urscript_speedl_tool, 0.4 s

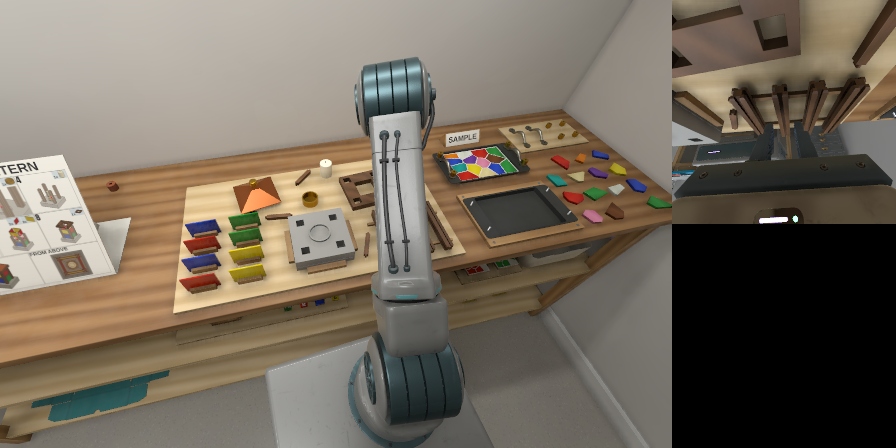R 171 609 536, 15 76 -63, 97 0 23, 29. Camera 682, 0 78 62, 100 0 0

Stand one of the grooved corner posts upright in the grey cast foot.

speedl(in_tool([0.000, -0.003, 0.095, 0.00, 0.00, 0.00]), a=5)
rq_move(189)
